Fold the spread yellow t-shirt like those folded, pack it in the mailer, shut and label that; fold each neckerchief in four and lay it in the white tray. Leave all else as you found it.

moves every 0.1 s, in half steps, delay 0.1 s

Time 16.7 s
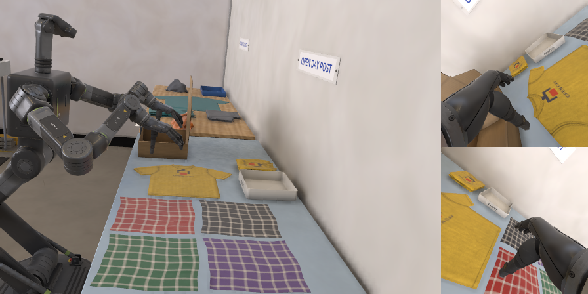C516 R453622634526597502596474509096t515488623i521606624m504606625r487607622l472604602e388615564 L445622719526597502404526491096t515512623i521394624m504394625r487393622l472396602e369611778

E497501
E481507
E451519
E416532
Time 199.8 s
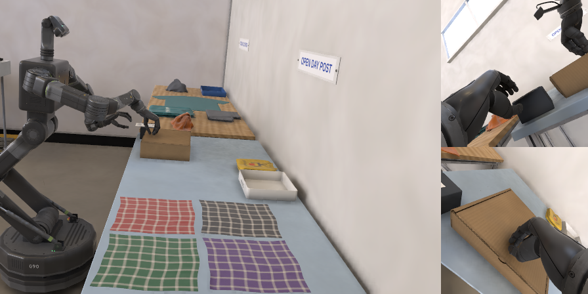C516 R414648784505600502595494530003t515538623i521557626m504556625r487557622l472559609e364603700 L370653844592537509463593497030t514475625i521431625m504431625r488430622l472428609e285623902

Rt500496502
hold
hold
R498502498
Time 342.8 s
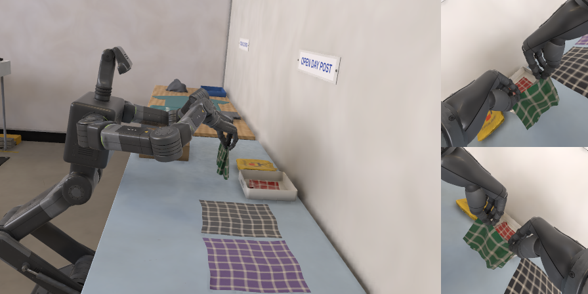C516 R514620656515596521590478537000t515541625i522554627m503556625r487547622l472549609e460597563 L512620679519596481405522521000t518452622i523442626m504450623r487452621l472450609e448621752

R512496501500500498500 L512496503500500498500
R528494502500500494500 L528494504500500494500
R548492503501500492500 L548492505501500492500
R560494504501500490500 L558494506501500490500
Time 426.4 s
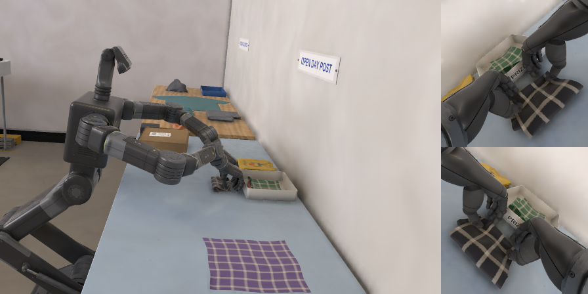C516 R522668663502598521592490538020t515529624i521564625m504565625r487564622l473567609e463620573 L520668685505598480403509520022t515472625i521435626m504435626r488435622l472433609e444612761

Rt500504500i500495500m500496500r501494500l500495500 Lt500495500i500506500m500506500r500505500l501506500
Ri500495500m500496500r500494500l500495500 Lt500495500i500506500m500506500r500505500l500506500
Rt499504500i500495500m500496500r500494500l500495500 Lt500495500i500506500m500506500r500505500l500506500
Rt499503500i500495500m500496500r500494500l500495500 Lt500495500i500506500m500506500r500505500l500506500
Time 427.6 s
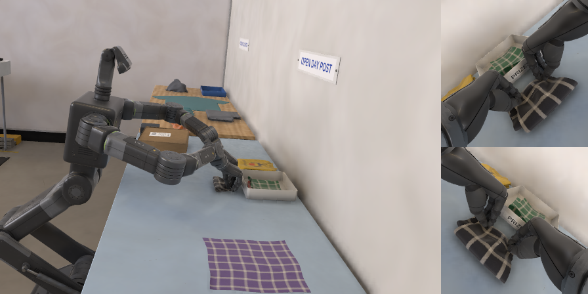C516 R523668663502598521592490538000t516538626i521552626m504551627r487547621l472549609e463621573 L520668685505598480403510520000t516461625i521448626m504449626r487452622l472451610e444612761

Rt500513496i499492497m501497498
Rt501516495i499491497m501497498 Lt500486495
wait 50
R494490498t501518494i499490496 L496486500t501484494i498510496
R492474497t501520493i499489496m500495497 L494472500t501482493i498511496m501505497
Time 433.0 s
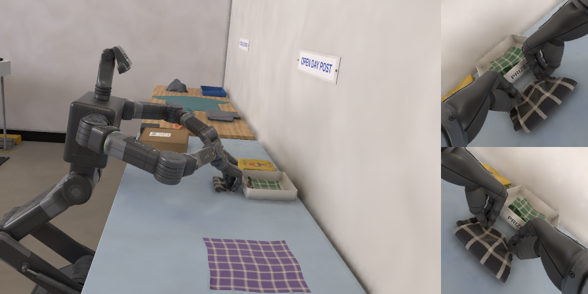C516 R523668663502598521592490538000t516538625i521551626m504551626r487547621l472549609e463621573 L520668685505598480403509520000t516460625i522449626m504450626r488453622l472451610e444612761

R488452497500500498500t501521493 L490454499500500498500t501482493m501505497
R486438497i498489496 L486444499
R486430497500500496500 L486436499500500496500e495466508
R486432499500500496500 L486434499500500496500
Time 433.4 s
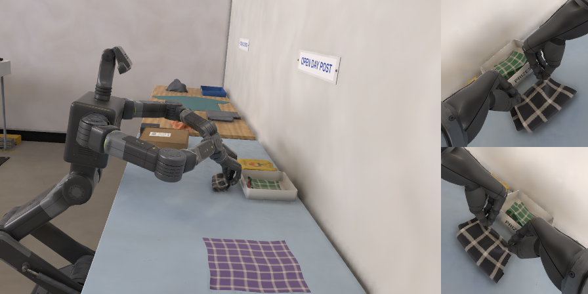C516 R521659662503598521592489538000t515539625i521552626m504549625r487547621l472549609e463617571 L518659685506598480403510520000t515459625i521450626m504450626r488453622l472451610e443609762

R484432499500500496500 L486434499500500496500
R484434499500500496500e501466492 L484436499500500496500
R486432497500500494500 L484432499500500494500
R486434499500500494500 L486432499500500494500
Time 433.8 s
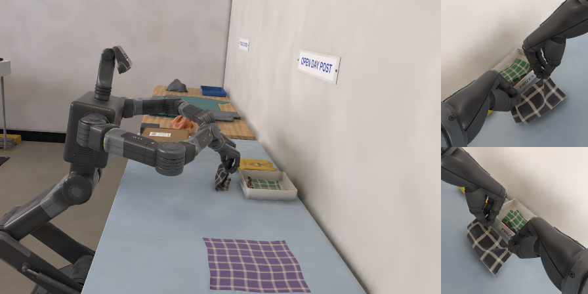C516 R518646662506598521591486538000t515539625i521552626m504549625r487547621l472549609e463611569 L516646685509598481403513520000t515459625i521450626m504450626r488453622l472451610e441603764

R492432499500500494500 L492432499500500494500
R498432500501500492500 L500434498501500492500e498470500
R508434501501500492500 L508434501501500492500e500470496
R512438501501500492500 L512436501501500492500e500470494
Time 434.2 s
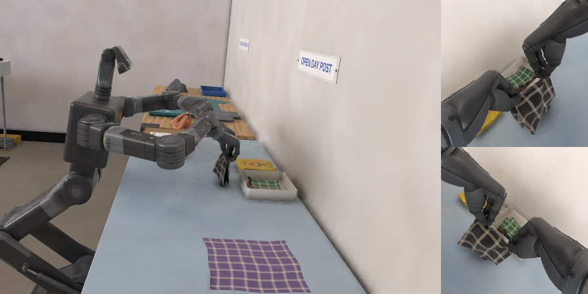C516 R517633662511597522591481538000t515539625i521552626m504549625r487547621l472549609e463605568 L515633685515597481404518520000t515459625i521450626m504450626r488453622l472451610e440597765

R514448501501500492500 L514448501501500492500
R510462501 L512462499
R506482500 L506482500
R502492498500500498500 L500490500500500498500
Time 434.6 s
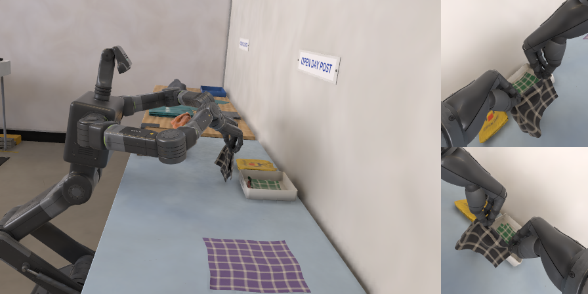C516 R520624662515596522590478538000t515539625i521552626m504549625r487547621l472549609e464601570 L518624685518597482405522520000t515459625i521450626m504450626r488453622l472451610e440593764

hold
hold
hold
R498498500
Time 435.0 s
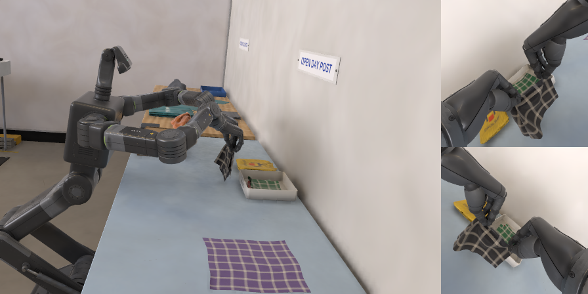C516 R521624662515596522589477538000t515539625i521552626m504549625r487547621l472549609e464601570 L518624685519596482405523520000t515459625i521450626m504450626r488453622l472451610e440592764

hold
hold
hold
hold
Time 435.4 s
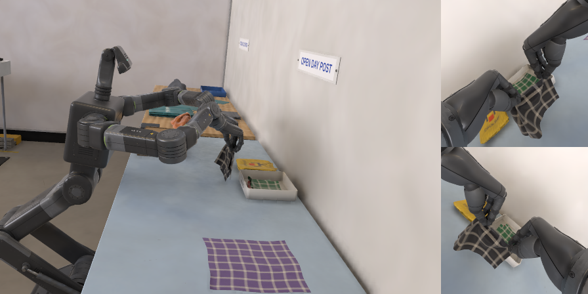C516 R521624662515596522590477538000t515539625i521552626m504549625r487547621l472549609e464601570 L518624686519596482405523520000t515459625i521450626m504450626r488453622l472451610e440592764

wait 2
B500497500
B499489500
B498477501
B497464501
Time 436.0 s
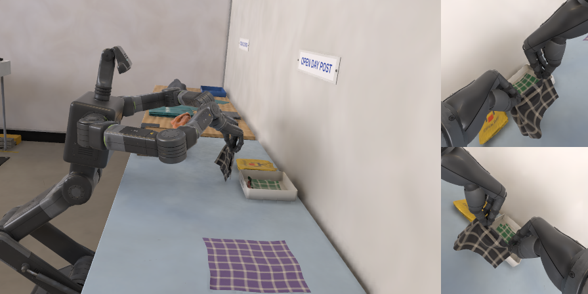C516 R521624661515596521590477538000t515539625i521552626m504549625r487547621l472549609e464601568 L518624684519596481405523520000t515459625i521450626m504450626r488453622l472451610e440592762

B496454501
B495445500
B495439501
B495434501
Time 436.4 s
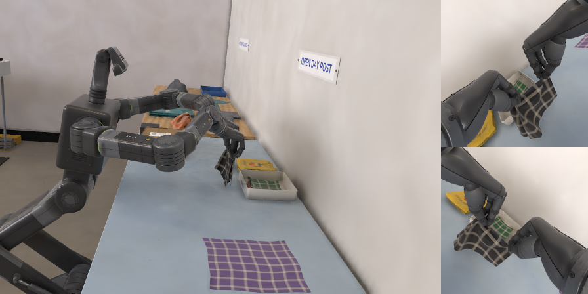C516 R521624640515596522589477538000t515539625i521552626m504549625r487547621l472549609e464601550 L518624663519596482405523520000t515459625i521450626m504450626r488453622l472451610e441592745

B495433501
B495433500
B495435501
L498498500 B495440501
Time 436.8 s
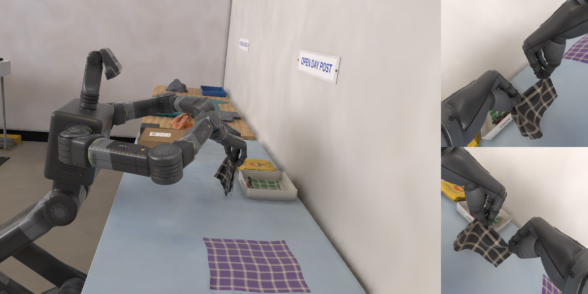C516 R521624613515596522589477539000t515539625i521552626m504549625r487547621l472549609e465601524 L519624636519596482405523520000t515459625i521450626m504450626r488453622l472451610e441592718

B495447501
B496457500
B497467501
B499479500
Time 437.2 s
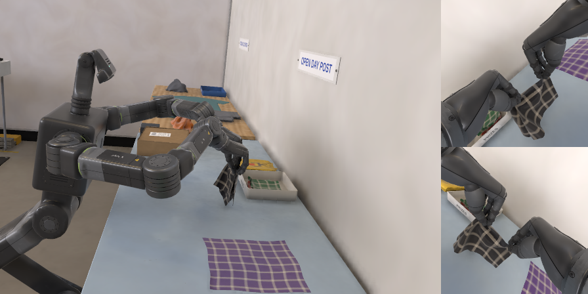C516 R522624592515596523589477539000t515539625i521552626m504549625r487547621l472549609e465601501 L519624615519597482405523520000t515459625i521450626m504450626r488453622l472451610e441592695

B500490500
hold
hold
hold
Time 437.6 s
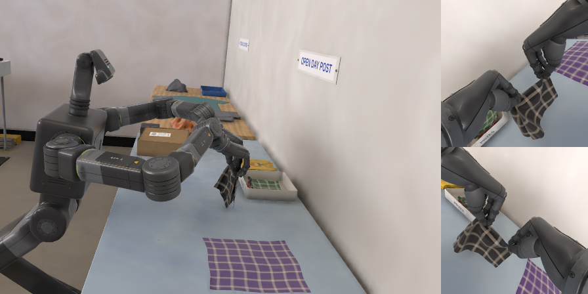C516 R522624589515596522589477539000t515539625i521552626m504549625r487547621l472549609e466600496 L520624612519596482405522519000t515459625i521450626m504450626r488453622l472451610e441593690

hold
hold
hold
hold
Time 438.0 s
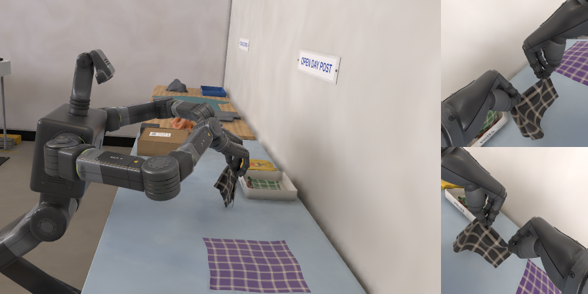C516 R522624589515596522589477539000t515539625i521552626m504549625r487547621l472549609e465601496 L519624612519596482405523519000t515459625i521450626m504450626r488453622l472451610e441592690

hold
hold
hold
hold
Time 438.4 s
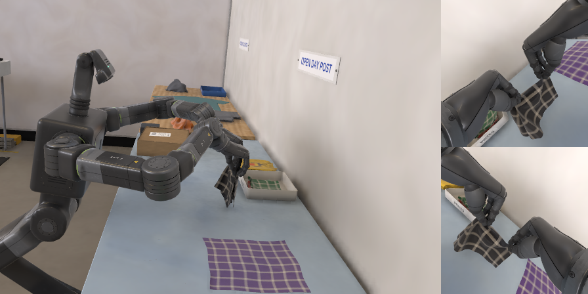C516 R522624589515596522589477539000t515539625i521552626m504549625r487547621l472549609e465601496 L519624612519596482405523519000t515459625i521450626m504450626r488453622l472451610e441592690

R484498501500500502500 L484498501
R468498501 L470498501500500502500
R452498502500500504500 L451498504500500504500
R440500501499500506500 L440498503499500506500
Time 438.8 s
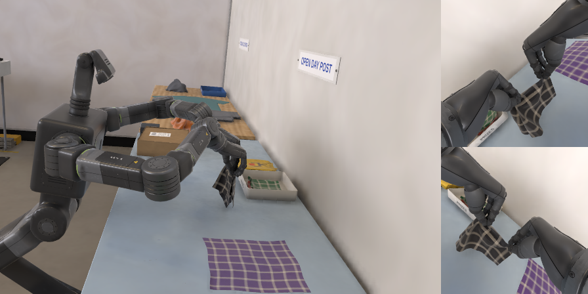C516 R518624589514597522589478539000t515539625i521552626m504549625r487547621l472549609e465600495 L516624612518597482404522519000t515459625i521450626m504450626r488453622l472451610e440592691

R436500503499500508500 L434500502499500508500
R436502501497502508500 L436502499499500508500
R436504499497502508500 L436504497499502508500e483494517
R436504495499500508500 L436504497499502508500e483490515
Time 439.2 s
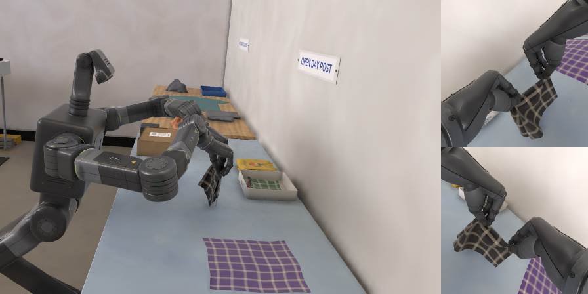C516 R506624589510597521591483538000t515539625i521552626m504549625r487547621l472549609e464600493 L503624612514597481403518519000t515459625i521450626m504450626r488453622l472451610e436592695

R436504495499500508500e493492485 L436504497499500510500
R436506495499500510500 L436506495499500510500
R436508495499500512500 L436508495499500510500
R438510495499500512500 L440510495501500510500
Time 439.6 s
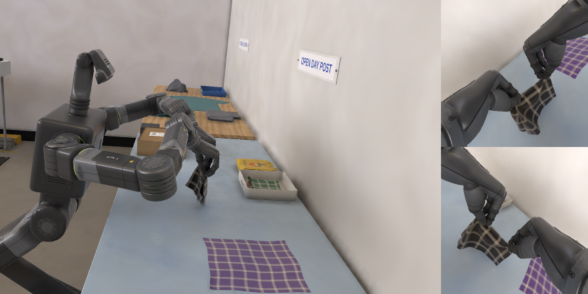C516 R493626588504598521592488538000t515539625i521552626m504549625r487547621l472549609e463599491 L491626611508598480403512520000t515459625i521450626m504450626r488453622l472451610e432591698

R448508496 L450508494501500510500
R464506497499500506500 L464506495499500508500
R484512499499498506500 L482512498
R498522500499498506500 L498522500500500504500
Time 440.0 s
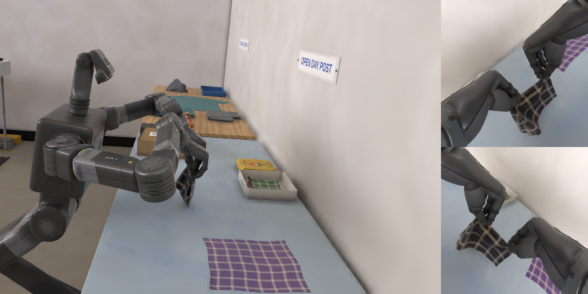C516 R484628587499598520592493538000t515539625i521552626m504549625r487547621l472549609e463599490 L481628610502598480402506519000t515459625i521450626m504450626r488453622l472451610e431591699

R508532501499500506500 L508532501499502506500
R514538499499500508500 L512538499499502508500
R516540499499500508500 L516540501499500508500
R520540502499500508500e502516504 L520540502499500508500
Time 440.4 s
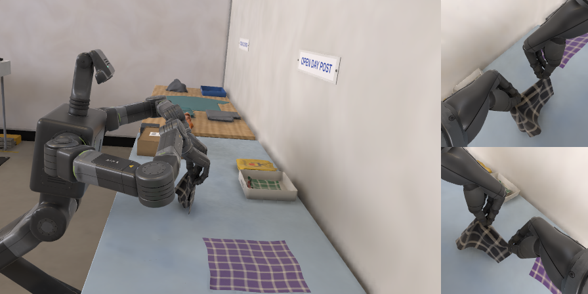C516 R486635587494598519592498539000t515539625i521552626m504549625r487547621l472549609e463603490 L483635610498598479402502520000t515459625i521450626m504450626r488453622l472451610e432594700

R524538502499500506500 L524538502499500508500
R528536502499500506500 L528536500499500508500e513510489
R528534500499500508500 L530536501499498506500
R530534501499500508500 L530532501499500506500
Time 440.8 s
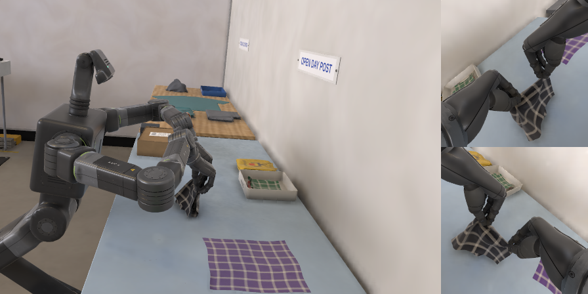C516 R491643588489598519592503539000t515539625i521552626m504549625r487547621l472549609e463607490 L488643611492597479402496520000t515459625i521450626m504450626r488453622l472451610e434598698

R532532501499500506500 L530532503499500506500
R532534503500500504500 L532532503499500506500
R532532503500500504500 L534532503499500506500
R532530503499500506500 L534532503499500506500
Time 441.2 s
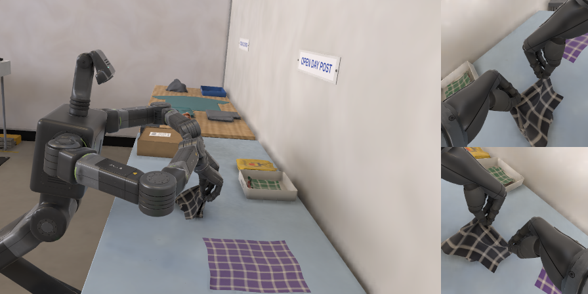C516 R497650588484597518592508539000t515539625i521552626m504549625r487547621l472549609e464610492 L495650611488597478402492520000t515459625i521450626m504450626r488453622l472451610e436601696

R534530503499502506500 L534530503
R536528503499502506500 L534528503500500504500
R534528503 L534528503500500504500
R534528501502500504500e505508516 L534528503500500504500
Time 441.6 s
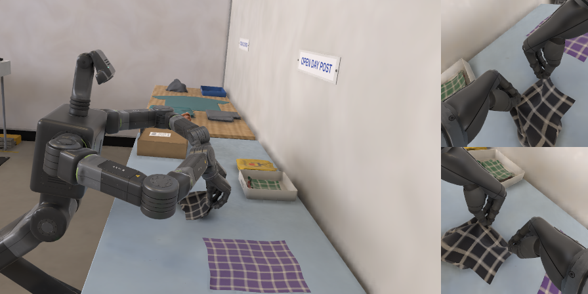C516 R504656589480596518592512538000t515539625i521552626m504549625r487547621l472549609e465614495 L502656612484596478403488520000t515459625i521450626m504450626r488453622l472451610e439604693

R534528501 L534528501
R536526501500500502500 L536526501500498502500
R536526503 L536528503
R536524503500500502500 L536526503500500502500
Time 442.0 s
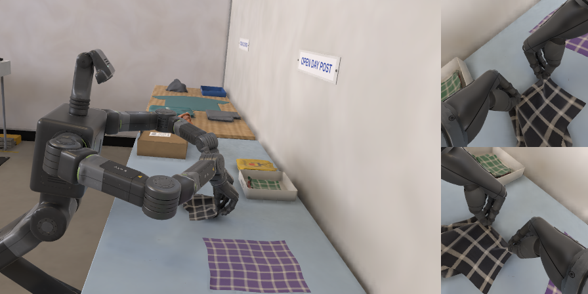C516 R512662590478596518591514538000t515539625i521552626m504549625r487547621l472549609e466616499 L509662613482596478403486520000t515458624i521450625m504449626r488453622l472451610e442607689

R530520503500500502500 L530518503500500502500
R520512500 L520512502
R508504501 L508504501
L502500500
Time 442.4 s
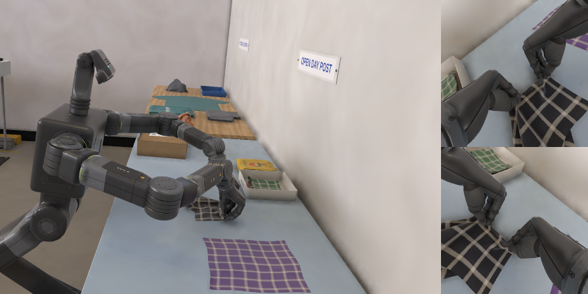C516 R517666590476596518591515538000t515539625i521552626m504549625r487547621l472549609e467618503 L515666613480595477403485520000t515458624i521450625m504449626r488453622l472451610e445610686

R498498500
hold
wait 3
L496496498
hold
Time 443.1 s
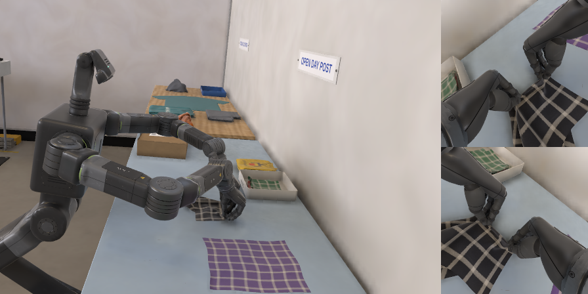C516 R517666590477596518591515538000t515539625i521552626m504549625r487547621l472549609e467618503 L515666613481595478403485520000t515458624i521450625m504449626r488453622l472451610e445610685

hold
hold
Rt501516494i500490496m500498499r500502501l500502500 L498498500t501486495i500508497m500504498r500499500l500498500
Rt501505497i501502500m500506500r500509501l499508501 Lt500498498i500498500m500496499r499492500l499491501
Rt500492499i500511500m500515500r499516501l499517501 Lt500511500i500488501m500488500r500484500l499480501
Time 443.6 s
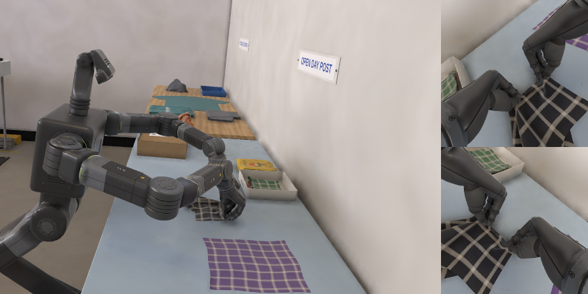C516 R517666590477596518591515538000t515539625i521552626m504550625r487548622l472550609e467618503 L515666613481596478403485520000t515458624i521450626m504449626r487452622l472450610e445610685

Rt500488499i499516499m500515500r500517500l501518500 Lt500516501i500488500m500488500r500483500l500480500
Rt500486500i499510498m500511500 Lt500514501i500484501m500488500l501489499
Rt500493500i500508499r501506499 Li500492499r500494500
Ll501500499
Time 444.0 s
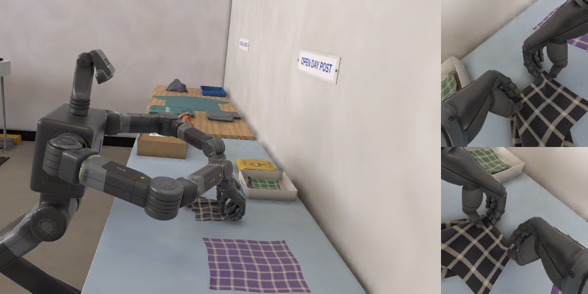C516 R517666590477596518591515538023t515527624i521564625m504566625r487566622l472569610e467618503 L515666613481596478403485520023t515472625i521434627m504435625r487434622l472430610e445610685

Rr500501500
hold
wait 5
R504500500500500496500 L504500500500500496500
R514504501501500490500 L514502501501500490500e502498496
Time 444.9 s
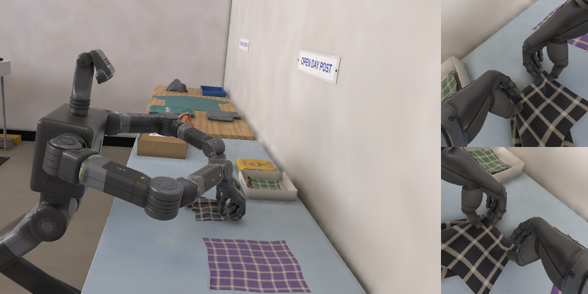C516 R517666590477596518591515538026t515526624i521568625m504567625r487568622l473569609e467618503 L515666613481596478403485520026t515473625i521433625m504433625r487432622l473430609e445610685

R528504500502500480500 L528504504502500480500e502500498
R540500499502500472500 L542498506502500472500
R541494495502498472500 L537492509504504472500
R527486490500496478500 L523482512504510478500
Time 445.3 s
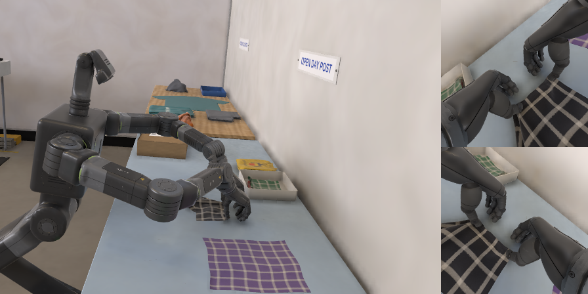C516 R524667591491598519592501539026t515526624i521568625m504567625r487568622l473570609e467619503 L522667614494598479402498520026t515474625i521433625m504433625r487432622l473430609e445610685

R509480485497496488500 L509476515505514486500
R496476482494494496500 L498472520506518495500
R488472477494492499500 L492470523506522499500
R482472472494492499500e494476475 L489468529506522501500
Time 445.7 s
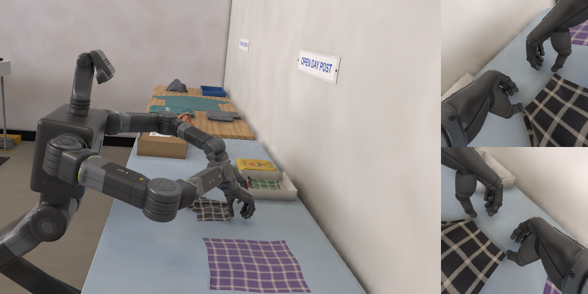C516 R527664588497599516591495542026t515526624i521568625m504567625r487568622l473570609e466618501 L524663618500599483405505530026t515474625i521433625m504433625r487432622l473430609e444609687

R473468468494492499500 L485464535506522501500
R461462463492492501500 L477458536508522501500
R446460455492492501500 L468456541508522501500
R430454450494494501500 L462452545508522503500
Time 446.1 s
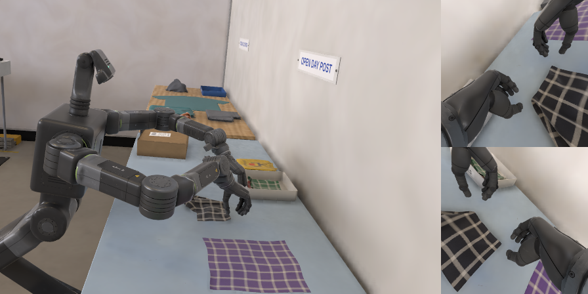C516 R521657580497599511588498547026t515526624i521568625m504567625r487568622l473570609e464613494 L520656625498599488411503545026t515474625i521433625m504433625r487432622l473430609e440606692

R426460452494494501500 L462454545506520503500
R435466462496494502500 L465462535504516500500
R454478474 L476476524502510500500
L487488511
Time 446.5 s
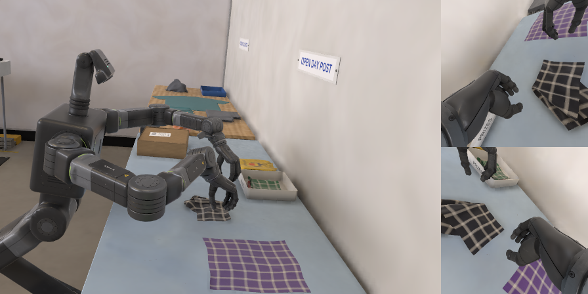C516 R508650572496600508586499551026t515526624i521568625m504567625r487568622l473570609e459610483 L513648633496600492417501555026t515474625i521433625m504433625r487432622l473430609e434603698

hold
hold
hold
R493502507498506500500t500496500i500503500m500504500r500504500l500504500 L492496505500506500500t500502500i500498500m500498500r500498500l500498500e496494504
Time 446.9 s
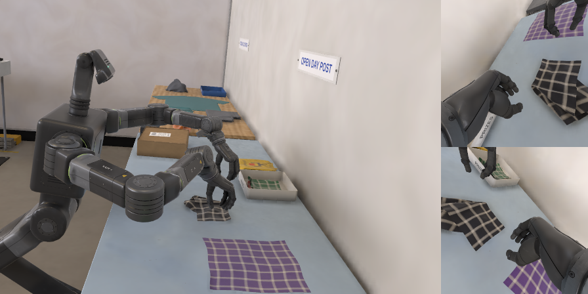C516 R507650571496600508586500551026t515526624i521568625m504567625r487568622l473570609e458609481 L513647634495600492417500556026t515474625i521433625m504433625r487432622l473430609e433603699

R489508515496512498500t500492500i500507500m500509500r500508500l500508500 L483494513502512498500t500508500i500492500m500492500r500492500l500492500
R486514525496518498500e516498523 L476492520502518498500t500509500i500491500m500491500r500491500l500491500
R486518527496522498500 L468492521502522498500i500494500m500494500
R485520529496526498500 L466494519502524498500
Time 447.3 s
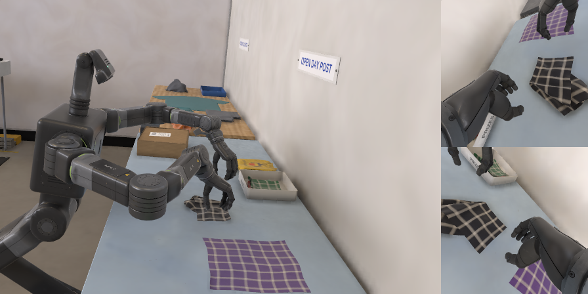C516 R505652574497600506590500543040t515519624i521574625m504575625r487575622l473577609e459609484 L509646637496600494423500564041t515481625i521425625m504425625r487424622l473422609e431602701

R486522527496526498500 L464496517502524498500
R486524525496526498500 L465496513502524500500
R486524523494526499500 L463498509502524500500
R486524523494524499500 L462498503502526498500
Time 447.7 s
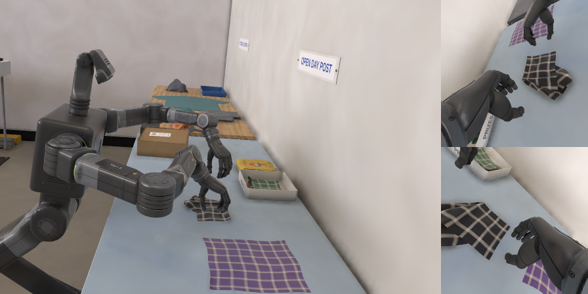C516 R502657579499600504597500526042t515519624i521575625m504576625r487576622l473577609e463611491 L503646640496600496434500575044t515483625i521424625m504424625r487423622l473421609e427603704

R488524521496522500500 L460498499502526496500
R488524519496518498500 L458500496503526494500
R489524517498516500500 L458504494503524494500
R491528511498512500500 L464506493503524494500
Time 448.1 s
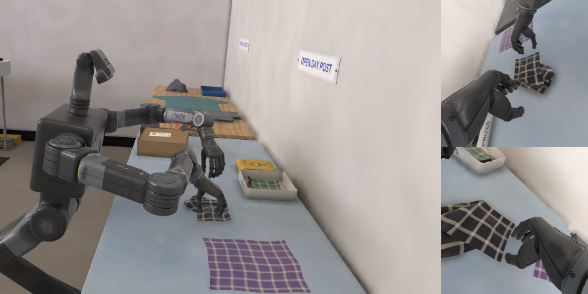C516 R500662583500600501599500512042t515518624i521575625m504576625r487576622l473577609e466614500 L495646640498600498449501586044t515483625i521424625m504424625r487423622l473421609e423605707

R496534506498508500500e505514516 L472508496502522496500
R496532502e501510510 L482506496502518498500
R498522498500502500500 L490504497502512500500
R498510498
